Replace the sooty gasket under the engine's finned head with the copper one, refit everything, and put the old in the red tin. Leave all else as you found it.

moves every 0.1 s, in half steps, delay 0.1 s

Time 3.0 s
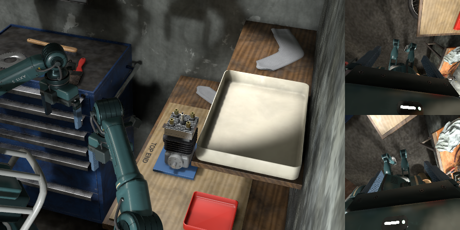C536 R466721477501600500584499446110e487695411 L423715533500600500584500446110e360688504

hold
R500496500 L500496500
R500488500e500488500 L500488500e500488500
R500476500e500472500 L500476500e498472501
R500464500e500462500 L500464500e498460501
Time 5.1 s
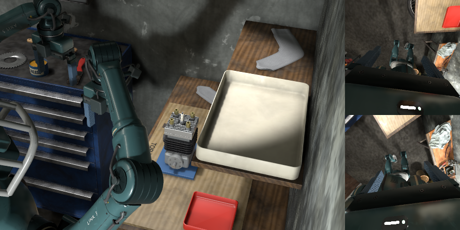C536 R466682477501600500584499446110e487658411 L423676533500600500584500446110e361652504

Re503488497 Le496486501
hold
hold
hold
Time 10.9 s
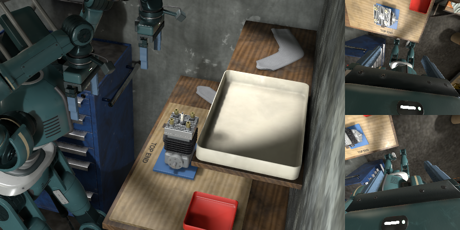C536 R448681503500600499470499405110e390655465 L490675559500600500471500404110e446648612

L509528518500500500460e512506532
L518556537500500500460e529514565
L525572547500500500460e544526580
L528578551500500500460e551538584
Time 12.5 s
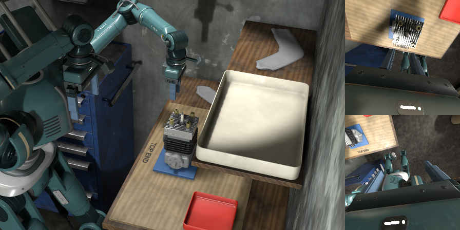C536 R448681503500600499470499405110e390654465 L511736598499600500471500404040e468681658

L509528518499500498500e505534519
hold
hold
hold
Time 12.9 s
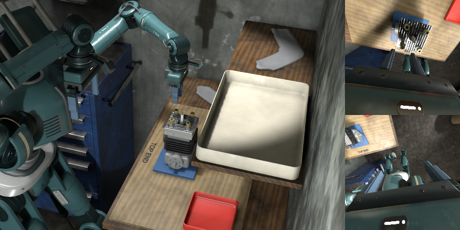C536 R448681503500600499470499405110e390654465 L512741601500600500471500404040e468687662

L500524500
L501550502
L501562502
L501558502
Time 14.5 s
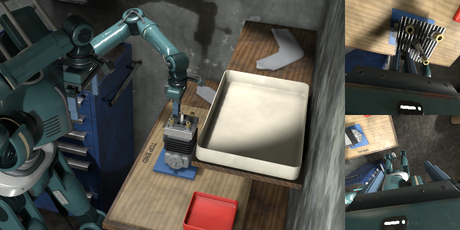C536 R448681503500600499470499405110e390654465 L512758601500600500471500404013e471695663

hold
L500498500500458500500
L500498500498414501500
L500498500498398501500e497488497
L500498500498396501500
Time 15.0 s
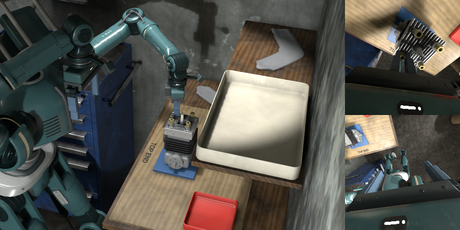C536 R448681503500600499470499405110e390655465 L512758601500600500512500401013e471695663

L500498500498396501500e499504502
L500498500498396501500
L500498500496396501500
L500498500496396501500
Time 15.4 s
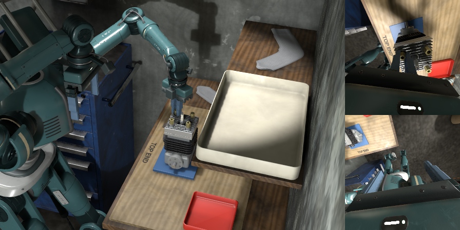C536 R448681503500600499470499405110e390655465 L512758602500600501579501438013e471694663

L502498499498394501500
L502498499498396499500
L502498499498396499500
L502498499498396499500
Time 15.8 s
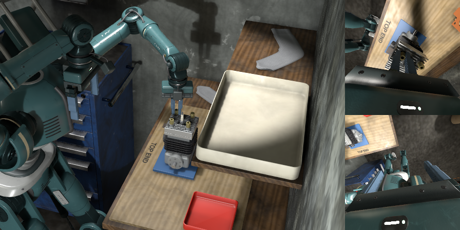C536 R448681503500600499470499405110e390655465 L512758602500600501599500513013e471693663

L502498499498396499500
L502498499498396499500e499506504
L502498499498396499500
L502498499498394499500
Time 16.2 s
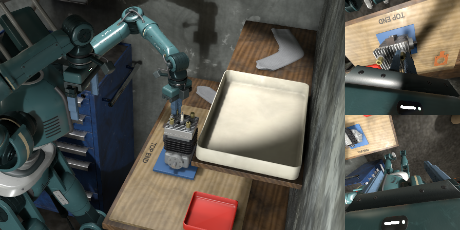C536 R448681503500600499470499405110e390655465 L512758601499600501561500579013e471693663

L504498499498396499500
L504498499498396499500
L504498499498394499500e501508504
L502498501499394498500
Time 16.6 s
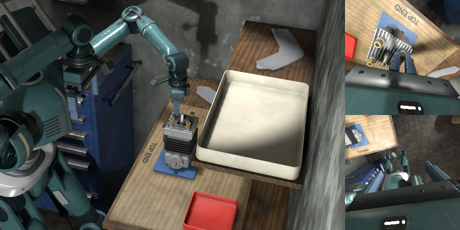C536 R448681503500600499470499405110e390655465 L512758601499600501487499599013e471693663

L502498501499396498500
L502498501499396498500
L502498501499396498500
L502498501499396498500e501508504
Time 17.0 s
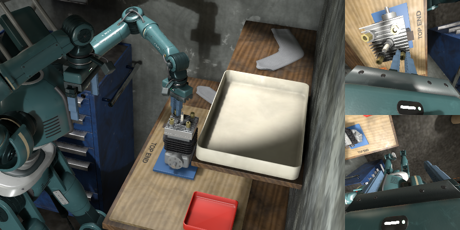C536 R448681503500600499470499405110e390655465 L512758601499600501421499561013e471693663

L502498501498396499500
L502498501498410499510
L502498501499486498509
L501500502499566498500e499502502
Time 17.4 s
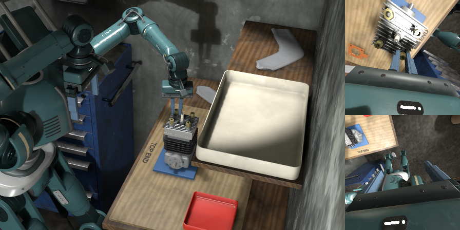C536 R448681503500600499470499405110e390655465 L512757601500600500400500500019e471694663

L498502501500604500500
L500500500500610500500
L500500500502612499500
L500502500502612499500e501506502
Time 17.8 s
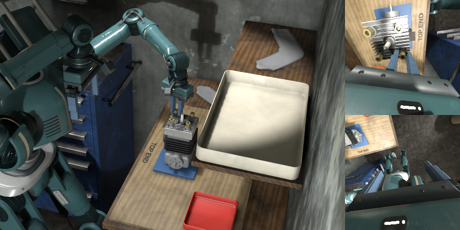C536 R448681503500600499470499405110e390655465 L512757601500600500427500568022e471695664

L500500500500612500500
L500500500500612500500
L500500500499610498500
L500500500499610498500e501504502
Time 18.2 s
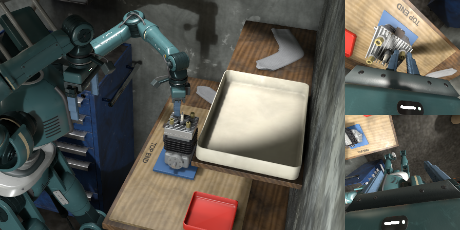C536 R448681503500600499470499405110e390655465 L512757601500600500502500600022e472698664

L500500500502612499500
L500500500502612499500
L500500500500612500500
L500500500500612500500e500502500
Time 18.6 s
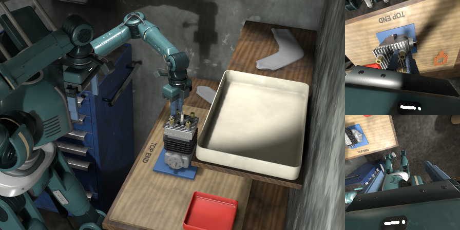C536 R448681503500600499470499405110e390654465 L512757601500600500576500565022e472699664

L500500500499610498500
L500500500499610498500
L500500500502612499500
L500500500502610499500e502504499
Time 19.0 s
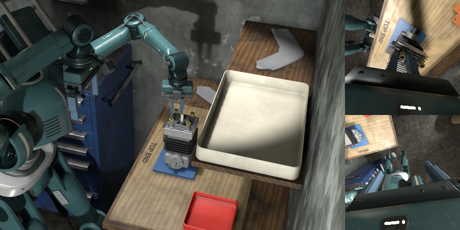C536 R448681503500600499470499405110e390655465 L512757601500600500599500487022e472701665

L500500500500610500500
L500500500500612500500
L500500500502612499500e502504499
L500500500502610499500
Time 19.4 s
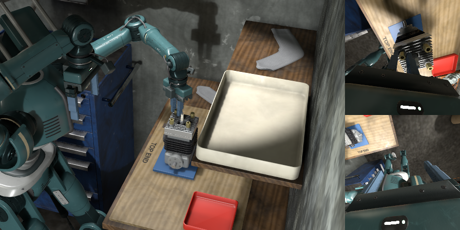C536 R448681503500600499470499405110e390655465 L512757601500600500557500418022e473702665

L500500500500612500500
L500500500500610500500e499502502
L500500500499610498500
L500500500501596498478
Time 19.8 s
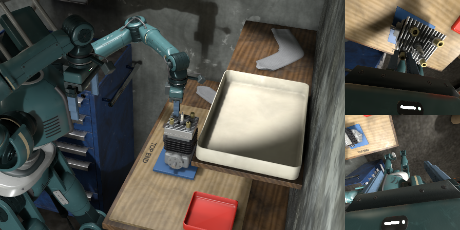C536 R448681503500600499470499405110e390655465 L512757601500600500477500403022e473703665

L501502502502518499500
L500500500500434500500
L501500502498396501500e498488499
L500500500499390502500
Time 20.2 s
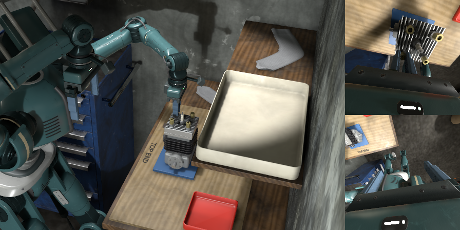C536 R448681503500600499470499405110e390655465 L512757601500600500481500402013e473704665

L500500500499386502500
L500500500498388501500
L500500500498388501500
L500500500498390501500e496490501
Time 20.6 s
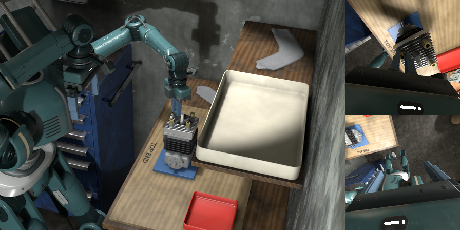C536 R448681503500600499470499405110e390655465 L512757601500600501561500421013e473702665

L500500500498388501500
L502500499498388501500
L502500499498390501500
L502500499498388499500e496492501
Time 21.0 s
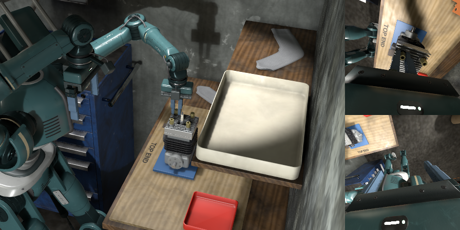C536 R448681503500600499470499405110e390655465 L512757601500600501600500492013e472701664

L502500499498388499500
L502500499498390499500
L502500499498390499500e496492501
L502500499498390499500
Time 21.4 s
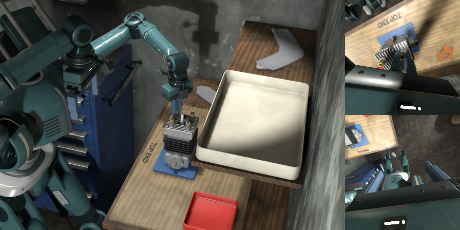C536 R448681503500600499470499405110e390655465 L512757601499600501573500569013e472700664

L502500499498388499500
L502500499498388499500e496490501
L502500499498390499500
L502500501498388499500
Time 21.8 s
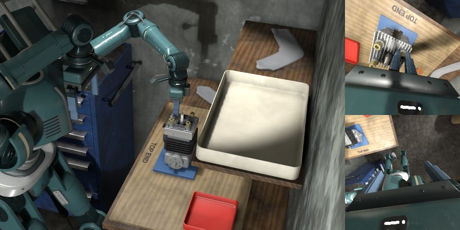C536 R448681503500600499470499405110e390655465 L512757601499600501497499600013e472697664

L502500501499388498500
L502500501499390498500e496488499
L502500501499388498500
L502500501499388498500
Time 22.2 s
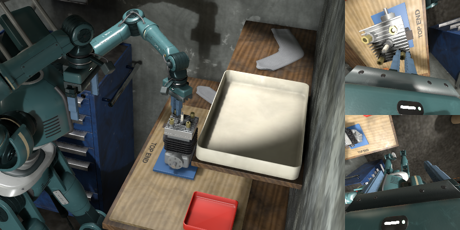C536 R448681503500600499470499405110e390655465 L512757601500600500424499565013e471696664

L502500501498388499500e496488499
L502500501498396499500
L502500501500436500500
L502500501500478500500
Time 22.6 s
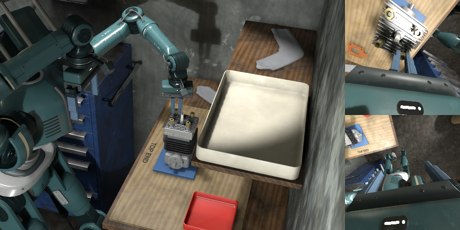C536 R448681503500600499470499405110e390655465 L512757601500600500400500493013e471693663

hold
hold
L501500502499546498510
L501500502499592498509
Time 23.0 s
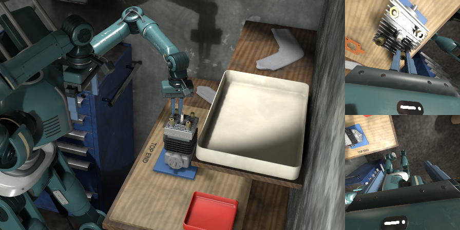C536 R448681503500600499470499405110e390655465 L512757601500600500400500493013e471693663

L502500501500612500500
L502500501499612498500e501506502
L502500501499612498500
L502500501501612498500
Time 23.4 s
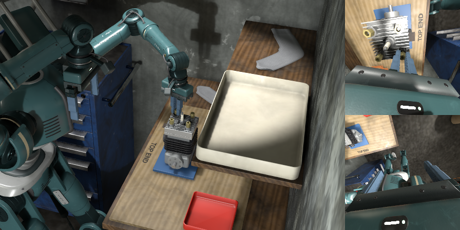C536 R448681503500600499470499405110e390655465 L512757601500600500427500568016e471695664

L500500500501612498500
L498500501500612500500e501506502
L500500500500610500500
L500500500500612500500
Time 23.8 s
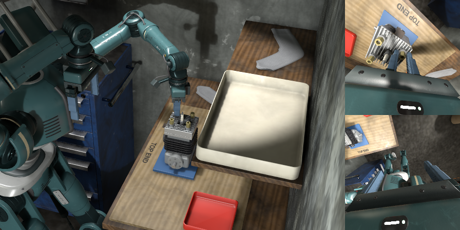C536 R448681503500600499470499405110e390655465 L512757601500600500502500600022e472697664

L500500500502612499500
L500500500501610498500e501506502
L500500500499612498500
L500500500500612500500
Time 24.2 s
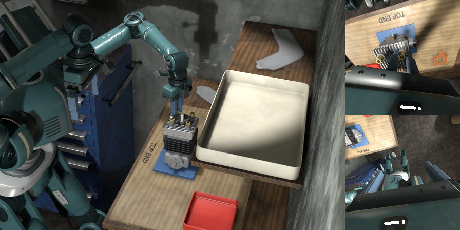C536 R448681503500600499470499405110e390655465 L512757601500600500576500565022e472699664

L500500500500612500500e501500498
L500502500502612499500
L500500500502610499500
L500500500500612500500
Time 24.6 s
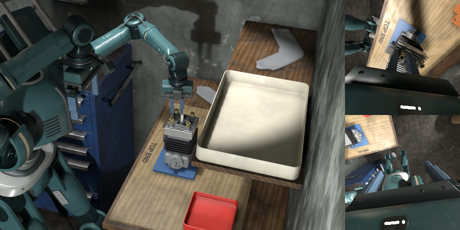C536 R448681503500600499470499405110e390655465 L512757601500600500599500488022e472700665

L500500500500612500500
L500500500500610500500e500500500
L500500500500610500500
L500500500501612498500
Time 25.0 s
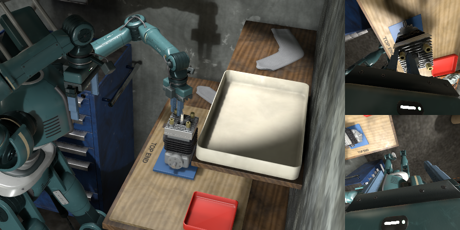C536 R448681503500600499470499405110e390655465 L512757601499600500557500418022e472702665

L500500500501612498500
L500500500500612500500
L500500500500612500500e500500500
L500500500502594499478
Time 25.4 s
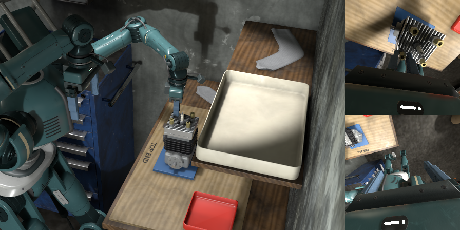C536 R448681503500600499470499405110e390655465 L512757601500600500477500403022e473704665

L500500500502518499500
L500500500500436500500
L501500502498396501500
L500500500498388501500e498494501
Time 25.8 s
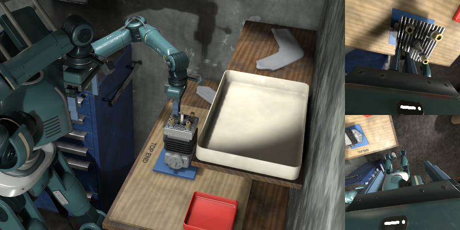C536 R448681503500600499470499405110e390655465 L512757601500600500482500402014e473704665

L500500500498388501500
L500500500498388501500
L500500500498388501500e496490501
L500500500498388501500
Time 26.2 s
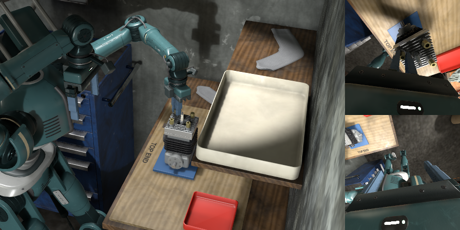C536 R448681503500600499470499405110e390655465 L512757601500600501561500421014e473703665

L500500500498388501500
L500500500498390501500
L502500499498390501500e496490501
L502500499498390499500
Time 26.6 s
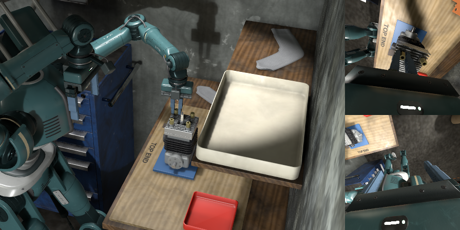C536 R448681503500600499470499405110e390655465 L512757601499600500600501492014e472701665

L502500499498388499500
L502500499500388500500
L502500499500388500500e498490499
L502500499500388500500
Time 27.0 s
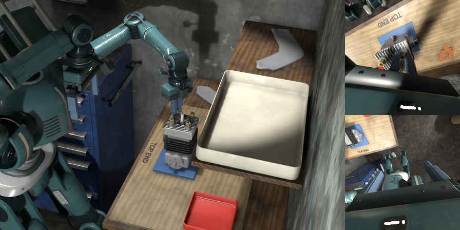C536 R448681503500600499470499405110e390655465 L512757601500600500572500569014e472700665

L502500499500388500500
L502500499498390501500e498490499
L502500499498390501500
L502500501500390500500
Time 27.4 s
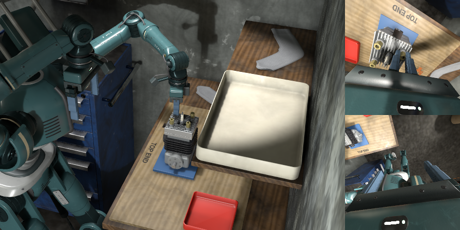C536 R448681503500600499470499405110e390655465 L512757601500600500497500600013e472698664

L502500499500390500500
L502500499498388501500e498490499
L502500499498388501500
L502500499498388501500
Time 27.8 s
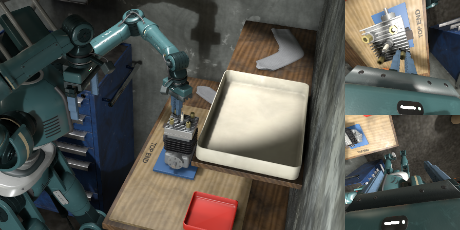C536 R448681503500600499470499405110e390655465 L512757601500600500424500565013e471696664

L502500499498390501500e495484497
L502500499498404501510
L502500499500482500509
L501500502500566500500
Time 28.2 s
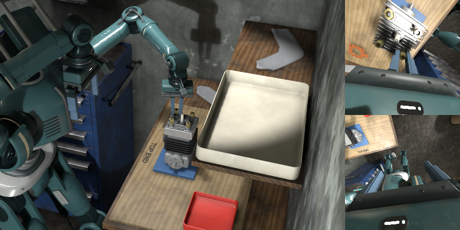C536 R448681503500600499470499405110e390655465 L512757601500600500400500500021e471693663

L499500502500604500500
L498500501500610500500
L499500498499612498500e501506502
L502500499499612498500
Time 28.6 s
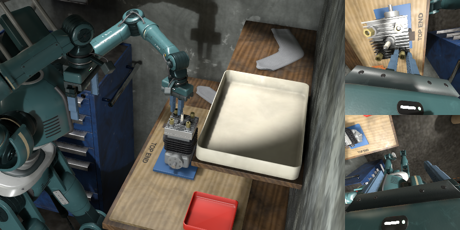C536 R448681503500600499470499405110e390655465 L512757601500600500427500568022e471696664

L500500500502612499500
L500502500502610499500
L500500500500610500500e501506502
L500500500500612500500
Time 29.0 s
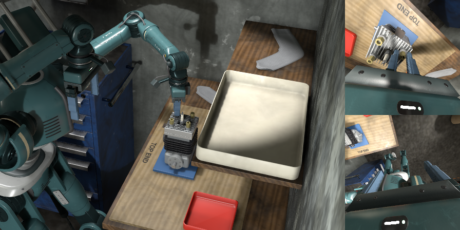C536 R448681503500600499470499405110e390655465 L512757601500600500502500600022e472698664

L500500500499610498500
L500502500501612498500e501506502
L500500500502612499500
L500500500500612500500
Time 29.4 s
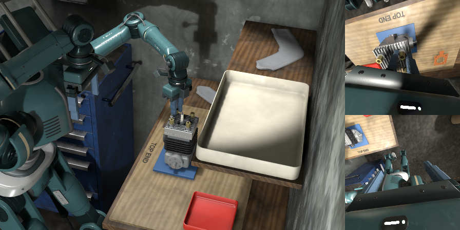C536 R448681503500600499470499405110e390655465 L512757601500600500576500565022e472699665

L500500500500610500500e501506502
L500500500502610499500
L500500500502610499500
L500500500500610500500e501504502
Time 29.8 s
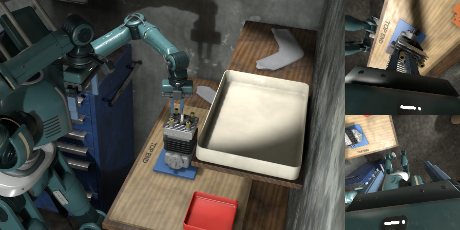C536 R448681503500600499470499405110e390655465 L512757601500600500599500488022e472701665

L500500500500612500500
L500500500500610500500
L500500500500612500500
L500500500499612498500e500504500
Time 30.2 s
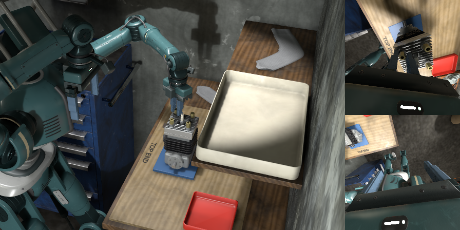C536 R448681503500600499470499405110e390654465 L512757601500600500557500418022e473702665

L500500500501612498500
L500500500502612499500
L500500500502610499500e502504499
L500500500500604500500
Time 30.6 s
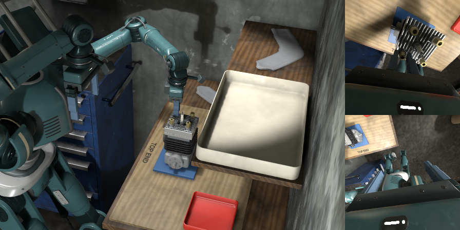C536 R448681503500600499470499405110e390655465 L512757601500600500477500403022e473704665

L500500500500564500500
L500500500500522500500
L500500500
hold
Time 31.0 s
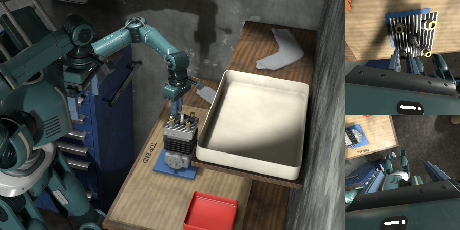C536 R448681503500600499470499405110e390655465 L512757601500600500441500419022e473704665

L500500500500492500478
L500500500500454500500
L500500500500412500500e498490499
L501500502500392500500
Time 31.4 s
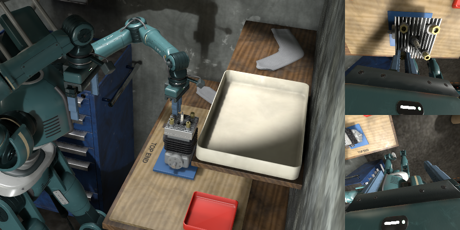C536 R448681503500600499470499405110e390655465 L512757601500600500462500408013e473704665

L500500500498388501500
L500500500498388501500
L500500500498390501500e498488499
L500500500498390501500
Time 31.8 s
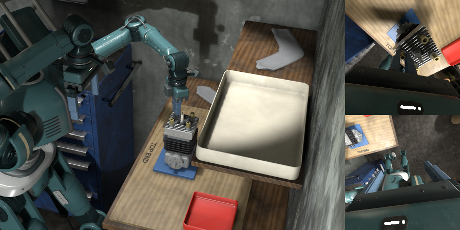C536 R448681503500600499470499405110e390655465 L512757601500600500543500410013e473703665

L500500500498388501500
L500500500498388501500
L502500499498390501500
L502500499498388501500e498488499
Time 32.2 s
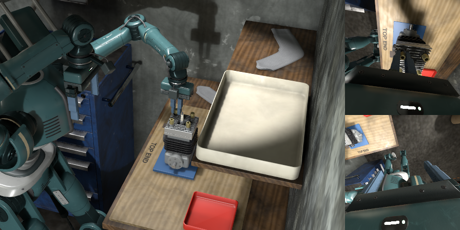C536 R448681503500600499470499405110e390655465 L512757601500600501596500472013e472701665

L502500499498390501500
L502500499498390501500
L502500499498388499500
L502500499498388499500e496492501
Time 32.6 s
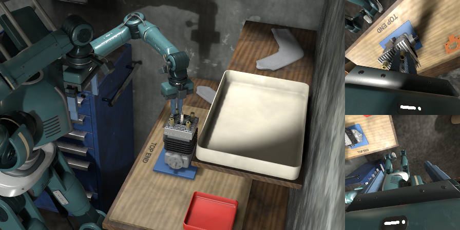C536 R448681503500600499470499405110e390655465 L512757601500600500585500552013e472700664

L502500499498390501500
L502500499498388499500
L502500499498390499500e494488502
L502500499498388501500
